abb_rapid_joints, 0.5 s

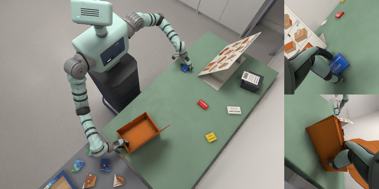R joints 19 28 18 82 104 -100 -71, 501 -346 34, 47 11 -88, 12 98 19, 4, tips 12 34 102, 17 51 103, 4 51 104. L joints -4 61 -7 110 54 -62 50, 409 429 14, 0 0 -100, -99 -11 0, 67, tips 12 0 104, 18 -80 105, 3 -79 105. Torso joints 268. Base. Camera 704 -329 1143, -31 27 -91, 72 69 -4
T_ROB_R: MoveAbsJ [19.1,28.1,18.0,82.0,103.8,-99.9,-70.6], vmax, fine, tool0;
T_ROB_R: g_MoveTo 4.2;
T_ROB_R: Set_thumb [12.5,34.1,101.9];
T_ROB_R: Set_index [17.0,51.0,103.5];
T_ROB_R: Set_middle [3.8,50.8,104.2];
T_ROB_L: MoveAbsJ [-4.1,60.6,-6.8,110.0,54.3,-61.8,49.7], vmax, fine, tool0;
T_ROB_L: g_MoveTo 67.3;
T_ROB_L: Set_thumb [12.4,0.5,104.0];
T_ROB_L: Set_index [17.7,-79.7,105.0];
T_ROB_L: Set_middle [3.1,-79.1,105.0];
Set_torso [268.3];
Set_base [0.0,0.0,0.0];

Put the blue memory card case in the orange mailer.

T_ROB_R: MoveAbsJ [19.5,27.4,18.1,79.6,103.0,-99.3,-72.8], vmax, fine, tool0;
T_ROB_R: g_MoveTo 0.0;
T_ROB_R: Set_thumb [15.2,53.1,92.9];
T_ROB_R: Set_index [16.9,37.8,98.4];
T_ROB_R: Set_middle [3.8,40.2,99.7];
T_ROB_L: MoveAbsJ [-3.6,60.6,-7.0,109.9,54.4,-62.1,49.8], vmax, fine, tool0;
T_ROB_L: g_MoveTo 67.7;
T_ROB_L: Set_thumb [12.4,0.8,104.0];
T_ROB_L: Set_index [17.7,-79.9,105.0];
T_ROB_L: Set_middle [3.1,-79.3,105.0];
Set_base [0.0,0.1,0.0];
